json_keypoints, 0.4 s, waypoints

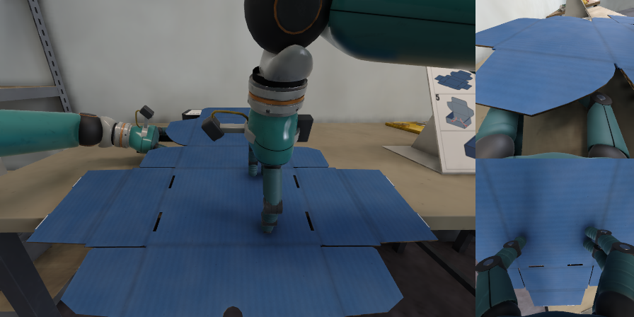R 458 -40 807, 30 1 -95, 95 2 30, 92, tips 0 -55 146, 12 54 146, -12 54 147. L 684 119 810, 26 -93 -26, -94 -19 -28, 15, tips 0 17 145, 12 -16 147, -12 -16 147. Base. Head 0 22. Camera 191 0 973, 93 0 -37, 0 -100 0
{"right": {"points": [422.0, -41.0, 921.6, 404.9, -41.4, 790.3, 511.4, -39.4, 824.0], "thumb": [0.0, -54.7, 145.6], "index": [11.5, 54.1, 146.5], "middle": [-11.5, 54.1, 146.7]}, "left": {"points": [652.3, 230.8, 840.2, 667.2, 115.9, 804.5, 700.6, 122.5, 814.6], "thumb": [0.0, 16.8, 145.1], "index": [11.5, -15.9, 146.7], "middle": [-11.5, -15.7, 146.6]}, "base": [0.0, 0.0, 0.000], "head": [-0.001, 0.384]}

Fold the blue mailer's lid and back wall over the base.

{"right": {"points": [456.0, -40.9, 910.9, 408.1, -41.2, 787.4, 520.1, -39.6, 794.9], "thumb": [0.0, -54.9, 145.3], "index": [11.5, 54.7, 147.1], "middle": [-11.5, 53.8, 147.1]}, "left": {"points": [648.3, 233.3, 876.4, 658.9, 118.1, 839.9, 688.9, 120.3, 859.2], "thumb": [0.0, 16.9, 145.7], "index": [11.5, -15.9, 146.9], "middle": [-11.5, -15.9, 146.9]}, "base": [0.7, 0.1, 0.000]}
